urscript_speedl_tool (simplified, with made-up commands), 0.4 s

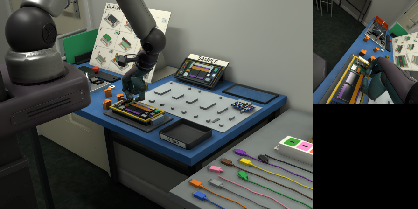R -117 581 1289, 4 99 -9, -66 10 75, 4, tips 18 33 107, 18 61 108, 7 43 75, -10 40 66, -21 39 60. Base. Camera 617, -3 42 91, 100 8 0

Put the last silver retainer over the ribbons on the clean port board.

speedl(in_tool([-0.052, -0.114, -0.009, -0.05, 0.01, 0.04]), a=5)
rq_move(244)
set_thumb([0.000, 0.000, 0.000])
set_index([0.000, 0.000, 0.000])
set_middle([0.000, 0.000, 0.000])
set_ring([0.000, 0.000, 0.000])
set_little([0.000, 0.000, 0.000])
set_base([0.000, 0.000, 0.000])
